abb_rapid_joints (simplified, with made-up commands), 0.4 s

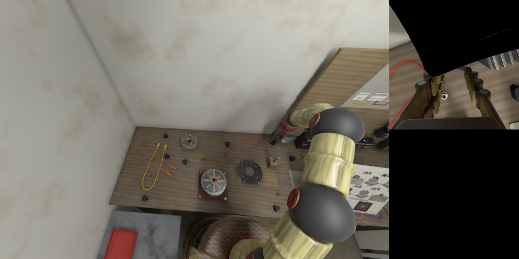R joints 9 42 28 70 2 31 -8, 739 -101 61, 14 0 -99, -5 -100 0, 36. Torso joints 295. Base. Camera 49 215 975, 53 20 -82, 35 -94 0
MoveAbsJ [8.6,42.0,27.8,70.3,2.3,31.5,-7.8], v10, fine, tool0;
g_MoveTo 36.2;
Set_torso [295.1];
Set_base [0.0,0.0,0.0];

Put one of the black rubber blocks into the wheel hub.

MoveAbsJ [8.8,44.5,27.0,67.9,2.0,32.2,-7.2], v40, fine, tool0;
Set_base [0.0,0.1,0.0];
